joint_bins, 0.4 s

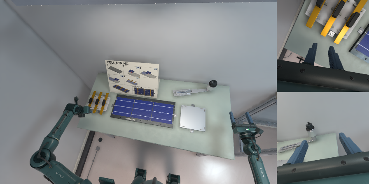R joints -1 59 -7 89 -31 2 -89, 570 -477 159, 99 9 -13, 8 -100 -4, 82. L joints 104 72 -124 75 97 -60 16, 491 545 123, 20 5 -98, 24 -97 0, 30. Torso joints 483. Base. Camera 235 -21 1070, 43 19 -88, 14 -98 -14

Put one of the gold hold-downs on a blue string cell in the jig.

128 128 128 128 128 128 128 190 128 128 128 128 128 128 128 70 128 114 178 93
